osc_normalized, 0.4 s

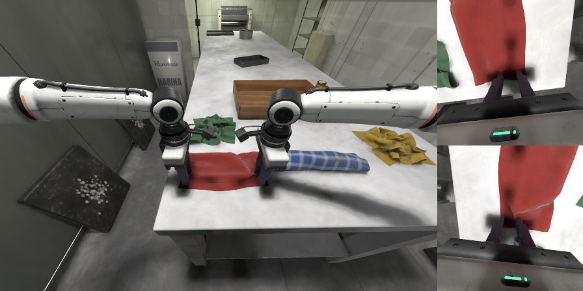R 422 -137 15, 1 0 -100, 100 1 1, 34. L 428 106 14, 0 0 -100, -100 -1 0, 36. Base. Head 0 45. Camera 151 0 429, 71 0 -71, 0 -100 0

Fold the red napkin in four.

[-0.027, -0.005, 0.000, 0.003, 0.010, -0.001, 0.38, -0.028, 0.000, 0.000, 0.000, 0.000, 0.000, 0.30, 0.000, 0.000, 0.000, 0.000, 0.000]
